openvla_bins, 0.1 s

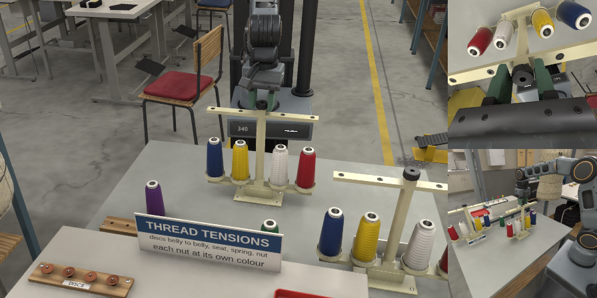R 98 -117 1082, 1 84 54, -95 -15 26, 35. Camera 1566, -2 -85 -53

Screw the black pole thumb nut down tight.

128 128 128 128 127 128 66
